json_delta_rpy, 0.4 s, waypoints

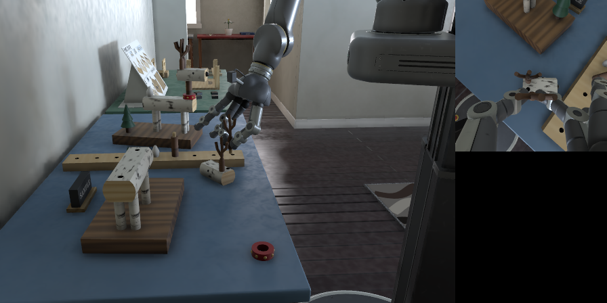R 431 28 112, 28 44 -86, 85 -53 1, 8, tips 0 -15 175, 30 108 170, 0 16 177, -30 105 172. Camera 164 927 438, 28 -89 -36, -96 -30 0

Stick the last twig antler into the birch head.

{"arm": {"position": {"x": 1.6, "y": 14.3, "z": -27.5}, "rotation": {"roll": 0.0, "pitch": 0.4, "yaw": 0.6}, "grip": 0.00, "thumb": {"thumb_x": 0.0, "thumb_y": 22.6, "thumb_z": -11.1}, "index": {"index_x": 0.0, "index_y": 0.2, "index_z": 0.1}, "middle": {"middle_x": 0.0, "middle_y": -35.5, "middle_z": -19.6}, "ring": {"ring_x": 0.0, "ring_y": 3.6, "ring_z": -2.5}}}
